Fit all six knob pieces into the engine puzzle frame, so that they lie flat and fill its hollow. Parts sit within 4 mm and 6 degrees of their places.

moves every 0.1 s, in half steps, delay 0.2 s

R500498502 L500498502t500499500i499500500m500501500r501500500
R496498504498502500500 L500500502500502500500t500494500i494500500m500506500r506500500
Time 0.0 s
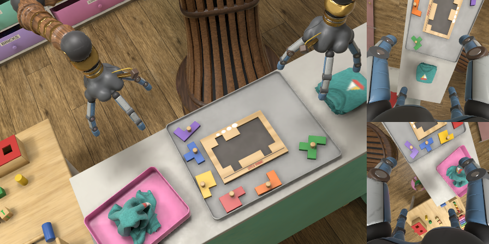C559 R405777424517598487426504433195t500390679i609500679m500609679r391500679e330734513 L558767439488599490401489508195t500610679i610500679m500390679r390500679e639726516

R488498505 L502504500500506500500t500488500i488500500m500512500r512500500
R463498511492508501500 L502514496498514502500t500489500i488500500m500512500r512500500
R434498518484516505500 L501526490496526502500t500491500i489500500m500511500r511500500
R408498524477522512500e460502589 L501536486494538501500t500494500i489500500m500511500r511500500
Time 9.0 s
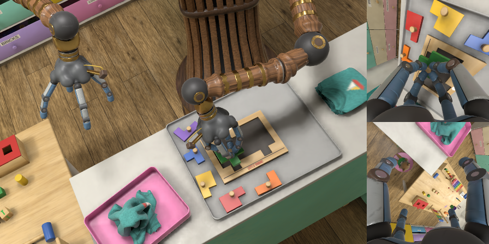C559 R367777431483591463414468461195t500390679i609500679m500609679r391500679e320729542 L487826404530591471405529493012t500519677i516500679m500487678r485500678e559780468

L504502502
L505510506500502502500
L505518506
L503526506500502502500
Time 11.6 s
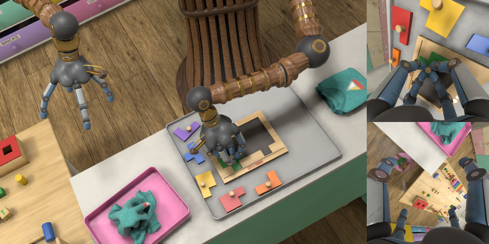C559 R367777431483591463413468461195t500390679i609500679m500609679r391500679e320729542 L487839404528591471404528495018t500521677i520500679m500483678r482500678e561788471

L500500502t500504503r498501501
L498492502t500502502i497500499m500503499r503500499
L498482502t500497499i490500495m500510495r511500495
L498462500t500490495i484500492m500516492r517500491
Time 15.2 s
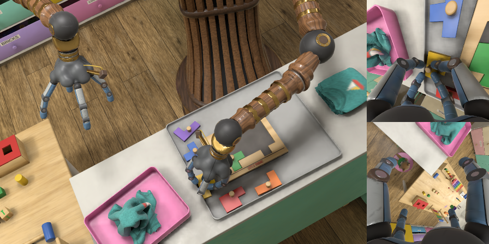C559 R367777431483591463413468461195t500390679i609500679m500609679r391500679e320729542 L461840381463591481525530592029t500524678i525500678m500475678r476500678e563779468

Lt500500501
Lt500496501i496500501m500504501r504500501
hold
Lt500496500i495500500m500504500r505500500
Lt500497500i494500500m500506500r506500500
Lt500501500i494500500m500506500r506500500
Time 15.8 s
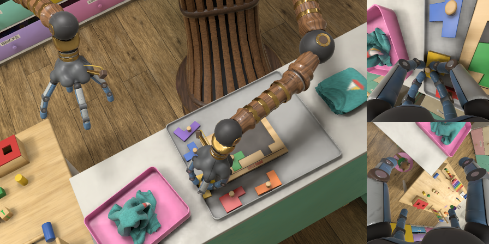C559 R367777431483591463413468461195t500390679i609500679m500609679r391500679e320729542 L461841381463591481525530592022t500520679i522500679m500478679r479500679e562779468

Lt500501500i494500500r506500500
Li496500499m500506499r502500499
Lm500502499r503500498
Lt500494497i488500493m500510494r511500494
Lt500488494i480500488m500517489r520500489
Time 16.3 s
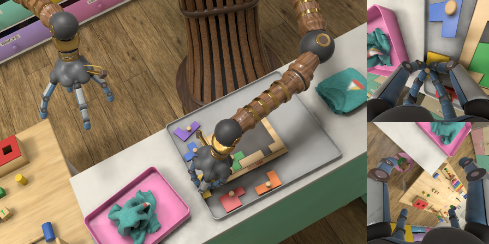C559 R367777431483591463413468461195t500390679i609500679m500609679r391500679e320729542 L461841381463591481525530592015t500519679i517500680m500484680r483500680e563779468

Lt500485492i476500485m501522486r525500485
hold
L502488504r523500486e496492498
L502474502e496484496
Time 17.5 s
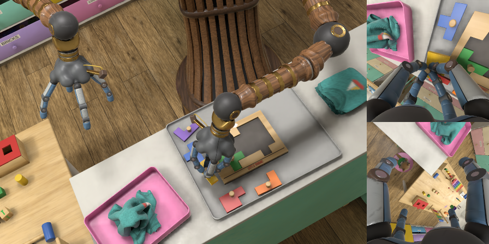C559 R367777431484591463413468461195t500390679i609500679m500609679r391500679e320729542 L468823388470590470496531595012t500517678i516500679m500486678r485500679e573772468

L549500556500432500500e517510508
L551500559500426498500e508508505
L555500559502422498500e496512502
L555502559502420498500e490518501
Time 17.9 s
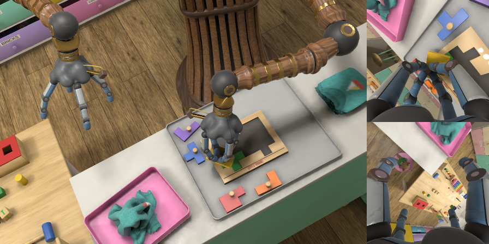C559 R367777431484591463413469461195t500390679i609500679m500609679r391500679e320729542 L479823400488590458449530581012t500517678i516500679m500486678r485500679e581775471

L555502559502422498500m500520488e484514499
L550506552502430498500e484504497
L542512544502440496500e485490493
L527512530502460496500e489482491
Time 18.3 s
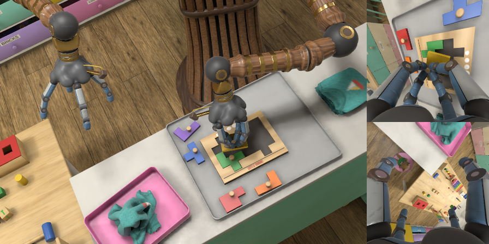C559 R367777431484591463413468461195t500390679i609500679m500609679r391500679e320729542 L492824412512590459412529539012t500517678i516500679m500486678r485500679e581779472

L515506515500480498500e495484494
L507502507e494488495
L504500504502498500500
hold
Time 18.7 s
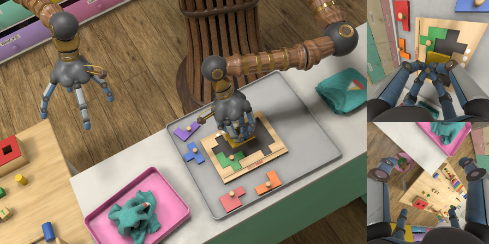C559 R367777431483591463413468461195t500390679i609500679m500609679r391500679e320729542 L497826418523590464406530515012t500517678i516500679m499486678r485500679e580776471

hold
L502506500
L502514500500502502500
L504522502
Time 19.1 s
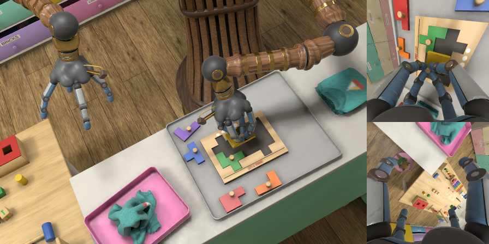C559 R367777431483591463413468461195t500390679i609500679m500609679r391500679e320729542 L497826418523591464406530515012t500517678i516500679m499486678r485500679e580776471

L504528502500502502500
L502532502
L502530502
L502524502e498510502
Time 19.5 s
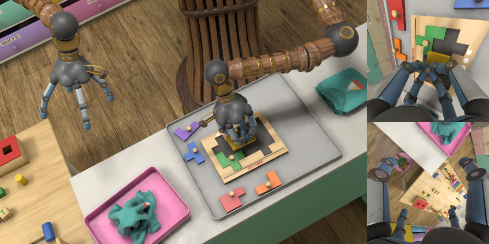C559 R367777431483591463413468461195t500390679i609500679m500609679r391500679e320729542 L497832418521591464406529516012t500517678i516500679m499486678r485500679e581779472

L502518504e498502500
L500514504i476501485m501520488
L500510502
L502508502
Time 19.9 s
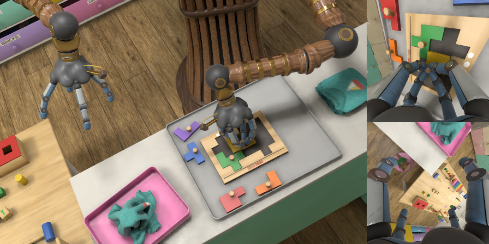C559 R367777431483591463413468461195t500390679i609500679m500609679r391500679e320729542 L497837418521591464406529517012t500517678i516500679m499486678r485500679e582781473

L502506502
hold
hold
Lt500490494i482501489m501515491r517501490
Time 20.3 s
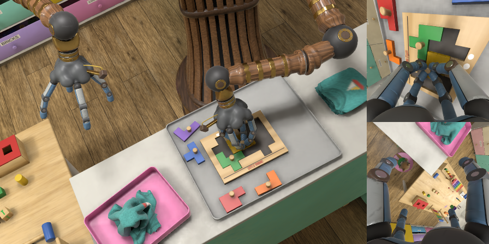C559 R367777431483591463413468461195t500390679i609500679m500609679r391500679e320729542 L497839418521591464406529517012t500517678i516500679m500485678r485500679e582783474

Lt500496498i494500497m500505497r506500497
Lt500501500i501500500m500499500r499500500
Lt500501500i501500500m500499500r499500500
Lt500502500i501500500m500499500r498500500
Lt500503500i502500500m500498500r498500500
Lt500507500i507500499m500493499r492500499
Lt500509501i507500499m500492500r490500500
Lt500510501r489500500
Lt500509502i502500500r491500501
L502500502t500504502r496500501
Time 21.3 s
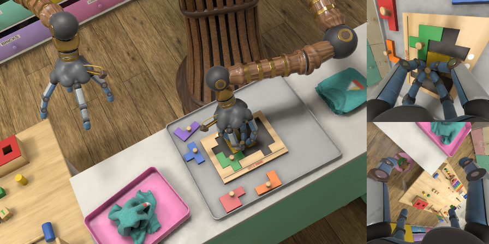C559 R367777431483591463413468461195t500390679i609500679m500609679r391500679e320729542 L497839418521591464406529517023t500522677i523500679m500479678r479500678e582783474

L502494502t500500501i495500498m500505498r503500499
L502484502t500494498i488500494m500513494r512500495
L502464500500498500500t500488495i481500490m500520490r520500491
L505448494500496500500t500489495i484500491m500517491r517500492e491472489
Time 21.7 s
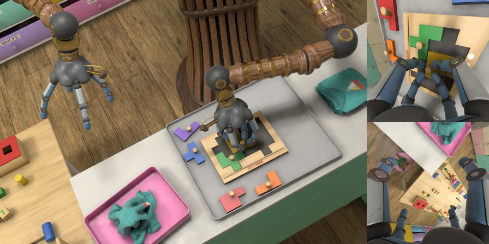C559 R367777431483591463413468461195t500390679i609500679m500609679r391500679e320729542 L497839418521591464406528517031t500526678i524500678m500476679r474500678e582783474

L512458473500486500500t500505503i510500505m500489505r491500505e487474489
L525474448500476500500t500509505e479482488
L535488423500464500500t500508505r488499506e467482485
L540496403500456498500e455482484
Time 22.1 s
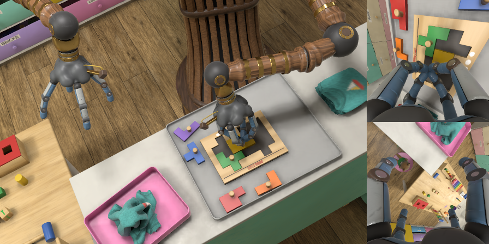C559 R367777431483591463413468461195t500390679i609500679m500609679r391500679e320729542 L498830415523591465405529512008t500517674i512501672m500489673r487501673e581778472

L543500399498456498500e441484481
L543500401498456498500e439484485
L542504411498460500500e435478482
L537510423496466500500
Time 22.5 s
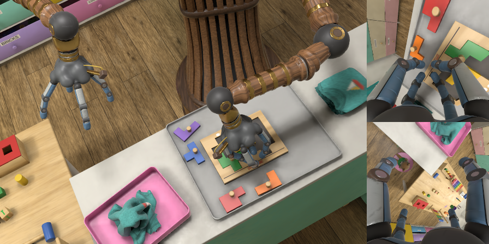C559 R367777431483591463413468461195t500390679i609500679m500609679r391500679e320729542 L507829395533591476406530483029t500525679i524500678m500476679r476500678e572774469

L525510448496476500500
L514508475496488498500
L507502493
L502500500496500500500
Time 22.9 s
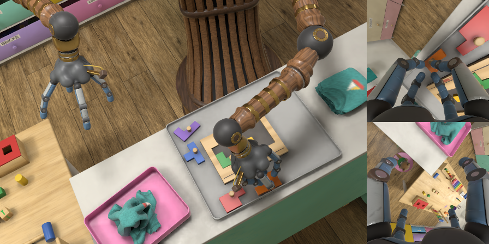C559 R367777431483591463413468461195t500390679i609500679m500609679r391500679e320729542 L515831379539591486414530459030t500525679i524500678m500476679r475500678e559770466

hold
hold
L502506502
L502516504
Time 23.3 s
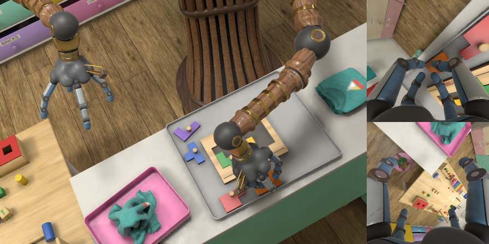C559 R367777431483591463413468461195t500390679i609500679m500609679r391500679e320729542 L515832377540591485415530456030t500525679i524500678m500476679r475500679e558771466

L501528506
L501536506
L502532504
L502520502
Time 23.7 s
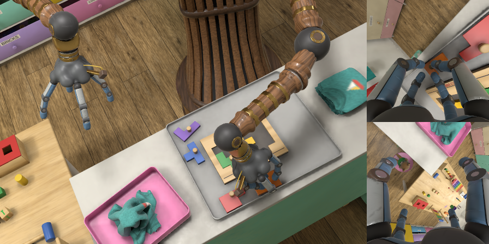C559 R367777431483591463413468461195t500390679i609500679m500609679r391500679e320729542 L515836378540591485415530456030t500525679i524500678m500476679r475500679e558773466

L502508502
hold
Lt500502501
hold
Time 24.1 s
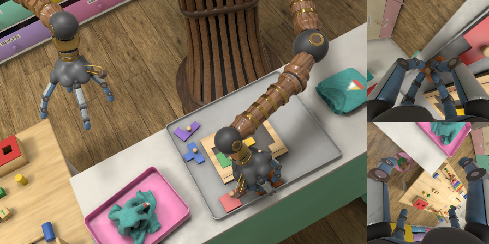C559 R367777431483591463413468461195t500390679i609500679m500609679r391500679e320729542 L515840378540591485415530456028t500523678i524500678m500476679r475500679e557775467

Lt500499501i498500500m500502500r502500500
Lt500497501i496500500m500504500r504500500
Lt500497500m500505500
Lt500496500i496500500m500505500r505500500
Lt500496500i496500500m500505500r500500501
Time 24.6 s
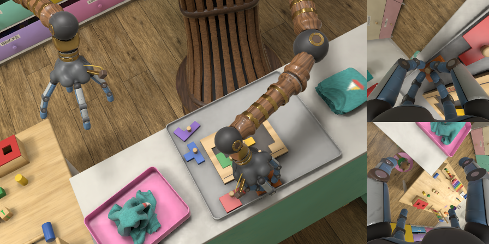C559 R367777431483591463413468461195t500390679i609500679m500609679r391500679e320729542 L515841378539591485415530456023t500520678i522500679m500478679r478500679e557776467

Lt500497501i496500500m500505500
Lt500502501i495500500m500505500r499500499
Li495500500m500500499
Lt500501500i499500500m500502499r502500499
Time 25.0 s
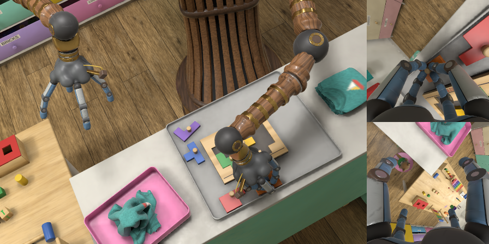C559 R367777431483591463413468461195t500390679i609500679m500609679r391500679e320729542 L515841378540591485415530456015t500516679i518500679m500482680r479500680e557776467

Lt500493497i493500495m501510495r510500496
Lt500488494i485500490m501518490r518500491
Lt500484491i479500486m500523486r523500487
L502498502
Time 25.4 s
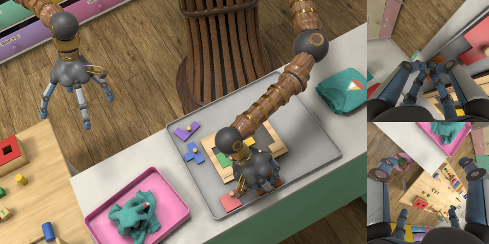C559 R367777431483591463413468461195t500390679i609500679m500609679r391500679e320729542 L515841378540591485415530457013t500516678i516500679m500484679r479500679e557776467

L502488502t500486492i480500488
L502470502t500489494i484500491m501519490r514501493e496480496
L502438502500502500500t500491495i487500493m501515492r511501495e503464494
L501416508500508500500e511460493
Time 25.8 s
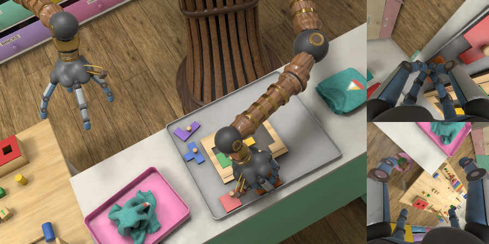C559 R367777431483591463413468461195t500390679i609500679m500609679r391500679e320729542 L515839378540591485415530457011t500515678i515500677m499484678r483500677e557775467

L500428520500524500500t500489494i486499492m501516491r512501493
L499456534500542500500
L498482546502560500500t500488493i484500490m501519489r514501491
L497496554502572500500t500486492i481500488m502522487r517501490e592508524
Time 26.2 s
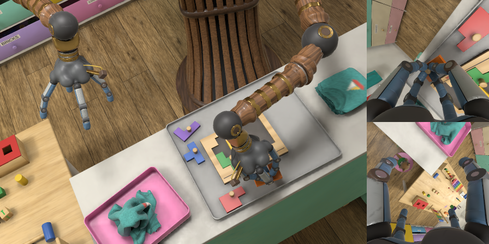C559 R367777431484591463413469461195t500390679i609500679m500609679r391500679e320729542 L515824380537590479410530468012t500516678i515500678m499484679r483500678e563768466

L497500560502580502500e600506531
L497500562502584502500e599508537
L499500562502584500500e593508540
L499500560502584500500e587508544
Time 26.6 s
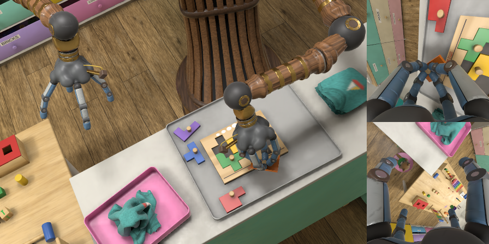C559 R367777431484591463413469461195t500390679i609500679m500609679r391500679e320729542 L513823392521590462407530522011t500516678i515501678m500485679r483500677e584770471

L497500558504584502500e580508545
L497500556504586502500e574508547
L497498556502586502500e566506546
L497498554502584502500e559506543
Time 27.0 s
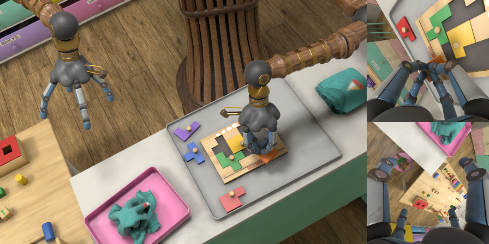C559 R367777431484591463413469461195t500390679i609500679m500609679r391500679e320729542 L511824404495591458439531573011t500516678i515501678m500485679r483500677e604771481

L498500552502582502500e545506536
L498500550502580502500e534488525
L496498548502578502500e527484518
L496498546502578502500e511496509
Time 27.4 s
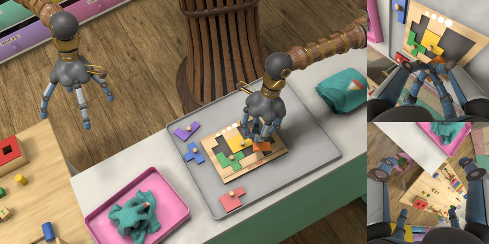C559 R367777431484591463413468461195t500390679i609500679m500609679r391500679e320729542 L509824417471591470495530595011t500516678i515501678m500485679r483500677e617772491

L494498546502578502500
L492500547502580502500
L492504545502578500500
L492508542500570500500e477506482
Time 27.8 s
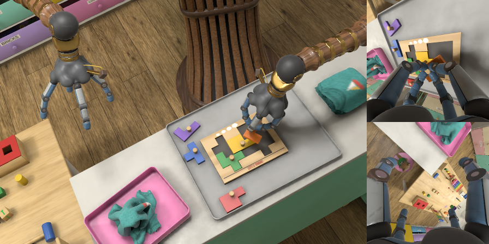C559 R367777431484591463413468461195t500390679i609500679m500609679r391500679e320729542 L507823427459591491549530582011t500516678i515501678m500485679r483500677e621770494

L493510534500554500500e477504482
L496508520502532500500e483502486
L499504510502516500500m503521487e487504491
Lt501487493i484499491m503519489r514501493e492504495
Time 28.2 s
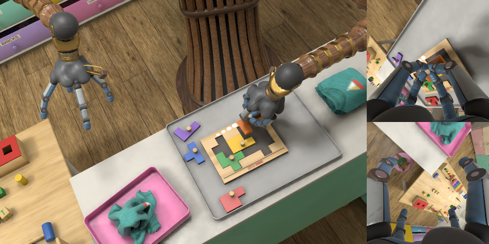C559 R367777431483591463413468461195t500390679i609500679m500609679r391500679e320729542 L506825436460591511581530551011t500516678i515501678m500485679r483500677e618772491

L502500502t501490495i487499493m503515492r510501495
hold
Lt501489494
L502502502
L502508502498498500500
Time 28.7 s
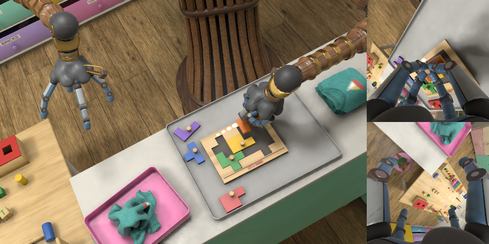C559 R367777431483591463413468461195t500390679i609500679m500609679r391500679e320729542 L506826437460591513583529547012t500516678i515501678m500484679r483500678e617772490

L502516504496496500500
L502526504496496500500
L502532502
L500534502
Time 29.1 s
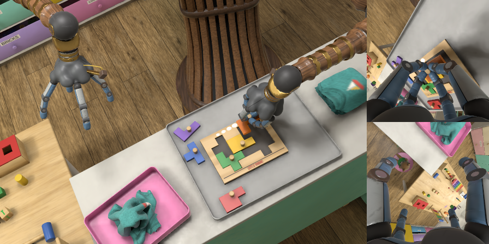C559 R367777431483591463413468461195t500390679i609500679m500609679r391500679e320729542 L506828437460591512583530548012t500516678i515501678m500484679r483500678e617773491

L502530502e498512502
L502524502
L502516502
L500512504
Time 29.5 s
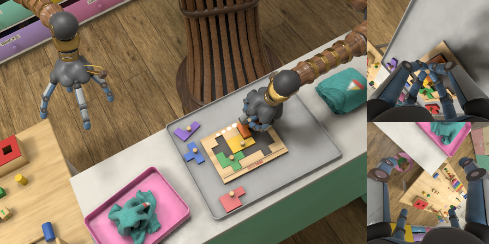C559 R367777431483591463413468461195t500390679i609500679m500609679r391500679e320729542 L505836437460591511582530548012t500516678i515501678m500484679r483500678e617777492

L500510502
L500508502t501489493i486499492r509502495
Lt501488493
Lt501489494
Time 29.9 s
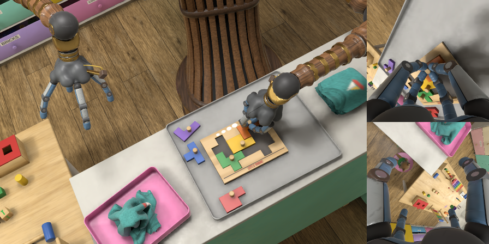C559 R367777431483591463413468461195t500390679i609500679m500609679r391500679e320729542 L505839437460591511582530549012t500516678i515501678m500484679r483500678e617779492

L502500502t501489494
Lt501489494
Lt501489494
Lt501494497i492500496m501509496r505501498
Lt500499500i499500500m500501500r501500500
Lt500501500i501500500m500499500r499500500
Lt500502500i502500500m500499500r498500500
L500502502t500503500i502500499m500498499r498500499
Lt500504500i503500499m500498499r497500499
Lt500508501i506500500m500492499r494500500
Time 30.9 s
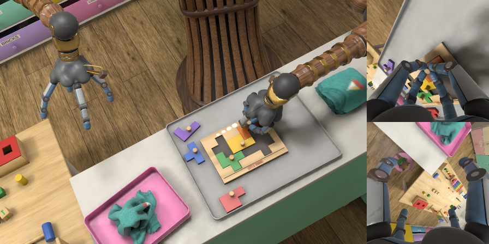C559 R367777431483591463413468461195t500390679i609500679m500609679r391500679e320729542 L505840437460591510582530549015t500516678i517500679m500482680r482501678e617779492

Lt500510501i506500501m500494500
Lt500510502r497499501
Lt500510503r498499501
L504498502t500509504
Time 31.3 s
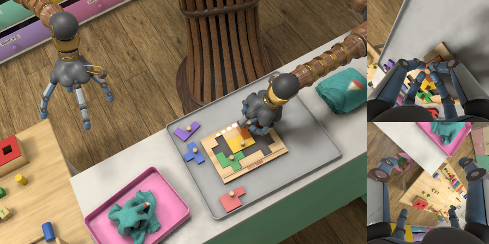C559 R367777431483591463413468461195t500390679i609500679m500609679r391500679e320729542 L505840437460591510582530548023t500520676i522500678m500477679r477501677e617779492

L502490502t500509504
L500476500t500508504
L498456500
L484450501500508500500t500497500e488472481
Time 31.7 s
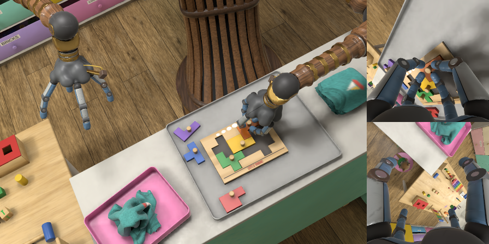C559 R367777431483591463413468461195t500390679i609500679m500609679r391500679e320729542 L505839437461591510582530548031t500527678i524500679m500476679r475500678e617779492

L460464503500520500500t500494499e461474463
L434480498500532500500t500494498e432486448
L408492496502542500500e403490435
L394498497502548500500e378490429
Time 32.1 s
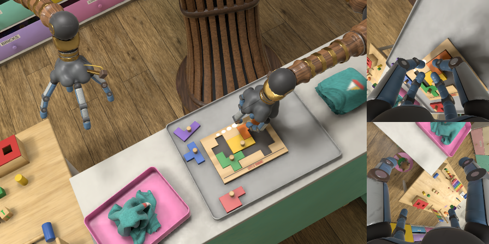C559 R367777431483591463414468461195t500390679i609500679m500609679r391500679e320729542 L501830437461591513585530542033t500528680i524500679m500476679r475500678e613774487

L388500498500552500500e369488437
L388498500498552500500e360486444
L390498501500550500500e351486453
L396502499500548500500e352484465
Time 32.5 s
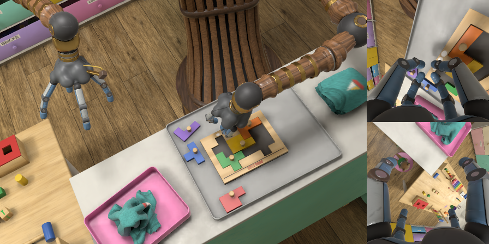C559 R367777431483591463413468461195t500390679i609500679m500609679r391500679e320729542 L478829436469591528595530510029t500525679i524500679m500476679r475500678e588771473

L406510500498542500500
L428514502498532500500
L460510503498518500500
L486506501498508502500
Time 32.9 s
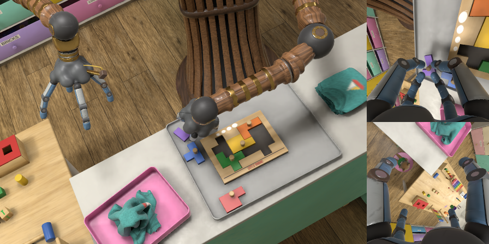C559 R367777431483591463413468461195t500390679i609500679m500609679r391500679e320729542 L455830436482591538592529475029t500525679i524500679m500476679r475500678e557768465

L500502500498502502500
hold
L502498502
hold
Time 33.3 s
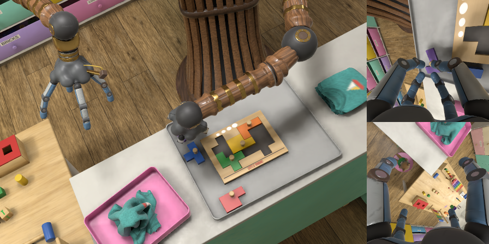C559 R367777431483591463414468461195t500390679i609500679m500609679r391500679e320729542 L449832436485591539589530466029t500525679i524500679m500476679r475500678e548768465

L500502502
L502508504
L501520506
L501532506
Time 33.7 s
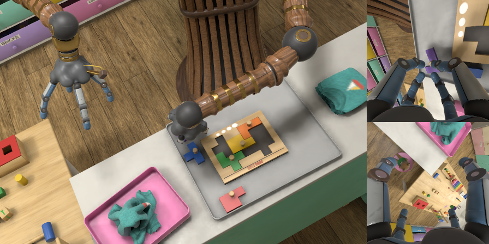C559 R367777431483591463413468461195t500390679i609500679m500609679r391500679e320729542 L449832435485591539589529466029t500525679i524500679m500476679r475500678e548768465

L500536504e490514503
L500528502
L502514502
hold
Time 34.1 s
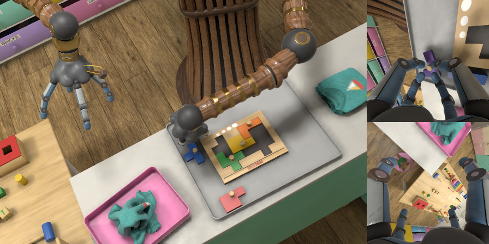C559 R367777431483591463413468461195t500390679i609500679m500609679r391500679e320729542 L449839436485591539589529466029t500525679i524500679m500476679r475500678e548771465

Lr499501501
hold
hold
Lt500496500i495500500m500505500r503501501
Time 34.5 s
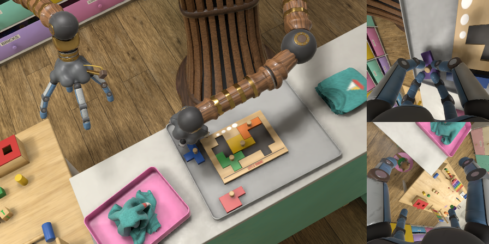C559 R367777431483591463413468461195t500390679i609500679m500609679r391500679e320729542 L449841436485591539589529466029t500525679i524500679m500476679r476499678e548772465

hold
Lt500495500m500506500r504501501
Lt500495500i495500500m500506500r504501500
Lt500496500i495500500m500506500r505501500
Lt500495500i497500500m500506500r505500500
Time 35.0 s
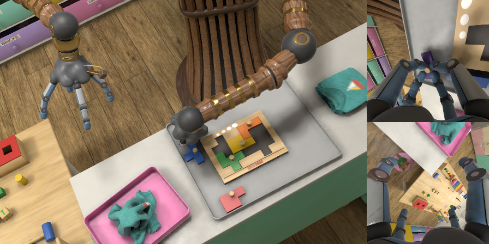C559 R367777431483591463413468461195t500390679i609500679m500609679r391500679e320729542 L449841436485591539589529466020t500520679i520500679m500481679r480499679e548772465

Lt500495500i500500499m500501499r505500500
Lt500494500r501500500
Lt500496497i494500497m500508496r504500497
Lt500492494i485500493m500518491r513500492
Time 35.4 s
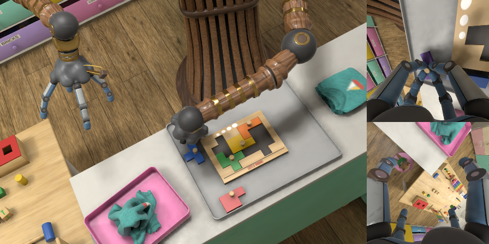C559 R367777431483591463413468461195t500390679i609500679m500609679r391500679e320729542 L449841436485591539589529466015t500517680i519500680m500482680r484500680e548772465

Lt500487491i478499488m500526485r521500487
Lt500485491i476498486m500527484r522499486
L502492502i477498487
L502480502m501525485
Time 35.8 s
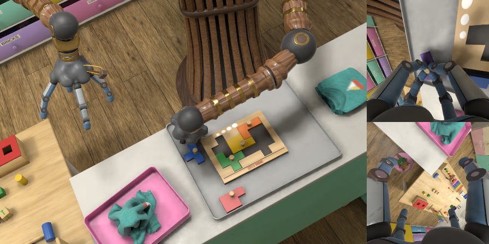C559 R367777431483591463413468461195t500390679i609500679m500609679r391500679e320729542 L449841436485591539589529466012t500515678i516501678m500484680r485501678e548772465

L502456500
L504428500500498500500i478497487
L512420499500486500500e519460494
L527442494500468500500
